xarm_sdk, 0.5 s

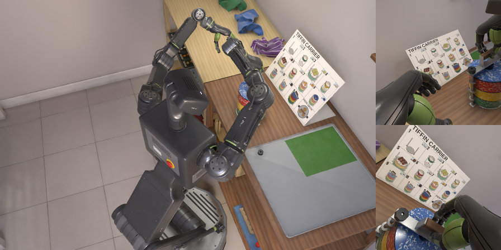R 536 53 1074, -1 -14 -99, 84 -54 7, 13, tips 15 32 125, 24 60 125, 7 60 125, -10 42 56, -22 42 51. L 587 280 1069, -14 -44 -89, -77 62 -18, 60, tips 15 -9 125, 21 -85 125, 4 -84 125, -12 -85 122, -27 -87 109. Base. Camera -470 -662 2286, 38 47 -80, 74 -67 -4
right.set_servo_cartesian([536.4, 52.7, 1074.3, 176.1, 7.2, 57.0])
right.set_gripper_position(114)
right.move_thumb(14.9, 31.9, 124.8)
right.move_index(23.7, 59.7, 125.2)
right.move_middle(6.8, 59.9, 125.2)
right.move_ring(-10.3, 42.0, 56.0)
right.move_little(-22.1, 41.7, 50.7)
left.set_servo_cartesian([587.1, 280.0, 1068.6, -168.4, -24.8, -133.7])
left.set_gripper_position(534)
left.move_thumb(15.1, -9.3, 124.5)
left.move_index(20.9, -84.8, 125.4)
left.move_middle(4.1, -84.4, 125.4)
left.move_ring(-12.4, -85.1, 121.6)
left.move_little(-27.2, -86.6, 109.4)
base.move(0.0, 0.0, 0.0)

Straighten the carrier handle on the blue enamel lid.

right.set_servo_cartesian([542.3, 50.3, 1076.1, 175.9, 8.6, 61.8])
right.set_gripper_position(0)
right.move_thumb(17.0, 50.1, 119.2)
right.move_index(22.0, 51.9, 122.5)
right.move_middle(5.9, 50.1, 120.5)
right.move_ring(-10.5, 42.2, 55.9)
right.move_little(-21.7, 41.7, 50.6)
left.set_servo_cartesian([587.0, 279.9, 1068.7, -168.3, -24.8, -133.8])
left.move_thumb(14.8, -9.3, 124.5)
left.move_index(20.9, -85.2, 125.1)
left.move_middle(4.1, -84.6, 125.3)
left.move_ring(-12.5, -85.5, 121.6)
left.move_little(-27.2, -86.4, 109.5)
base.move(0.0, -0.2, 0.0)
